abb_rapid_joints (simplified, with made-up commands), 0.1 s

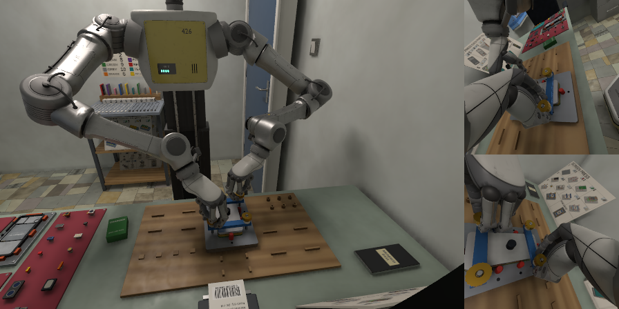R joints 64 26 -97 95 26 -41 63, 574 86 78, 0 -1 -100, 65 76 -1, 25, tips 15 28 134, 26 68 136, 7 71 136, -11 44 71. L joints 20 57 -55 124 47 -47 0, 466 186 79, -1 0 -100, -46 89 1, 25, tips 15 -27 134, 25 -68 134, 7 -69 135, -11 -44 69. Torso joints 841. Base. Camera 1088 64 544, -88 14 -45, 15 99 1
T_ROB_R: MoveAbsJ [63.8,26.3,-97.3,95.4,26.2,-41.3,63.0], v10, fine, tool0;
T_ROB_R: g_MoveTo 25.2;
T_ROB_R: Set_thumb [14.8,27.8,134.0];
T_ROB_R: Set_index [25.7,67.8,135.7];
T_ROB_R: Set_middle [7.1,70.7,135.9];
T_ROB_R: Set_ring [-10.7,43.7,70.6];
T_ROB_L: MoveAbsJ [20.4,57.0,-55.2,123.6,47.4,-47.1,0.5], v10, fine, tool0;
T_ROB_L: g_MoveTo 25.4;
T_ROB_L: Set_thumb [14.7,-27.3,134.1];
T_ROB_L: Set_index [25.4,-68.4,134.5];
T_ROB_L: Set_middle [6.6,-69.4,135.1];
T_ROB_L: Set_ring [-10.8,-43.7,69.0];
Set_torso [840.5];
Set_base [0.0,0.0,0.0];

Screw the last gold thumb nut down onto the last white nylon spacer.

T_ROB_R: MoveAbsJ [75.9,25.8,-110.7,91.3,45.3,-17.5,40.5], v600, fine, tool0;
T_ROB_R: g_MoveTo 26.0;
T_ROB_R: Set_thumb [14.6,27.0,134.0];
T_ROB_R: Set_index [25.1,65.4,135.0];
T_ROB_R: Set_middle [7.1,71.9,136.1];
T_ROB_R: Set_ring [-10.7,43.7,70.7];
T_ROB_L: MoveAbsJ [9.5,48.5,-47.8,125.8,23.0,-57.1,25.1], v500, fine, tool0;
T_ROB_L: g_MoveTo 24.1;
T_ROB_L: Set_thumb [15.2,-28.2,133.9];
T_ROB_L: Set_index [25.4,-67.8,134.2];
T_ROB_L: Set_middle [6.8,-69.9,135.3];
T_ROB_L: Set_ring [-10.7,-43.7,69.1];
Set_base [-0.1,0.1,0.0];
